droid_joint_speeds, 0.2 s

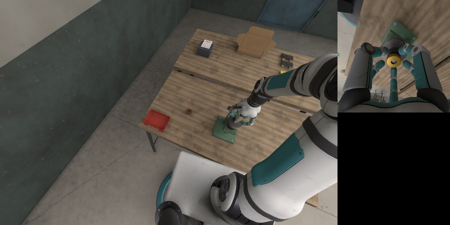R joints 5 15 127 0 38 21, 467 -36 245, 0 0 -100, 90 -44 0, 48, tips 0 -32 146, 30 -10 147, 19 26 147, -19 26 146, -31 -10 147. Torso joints 755. Camera 5 209 924, 47 16 -87, 33 -94 0

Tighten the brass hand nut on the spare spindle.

[0.00, 0.00, 0.00, 0.01, 0.00, -1.99, 0.69, 0.000, 0.000, 0.000, 0.000, 0.000, 0.000, 0.000, 0.000, 0.000, 0.000, 0.000, 0.000, 0.000, 0.000, 0.000, 0.000]
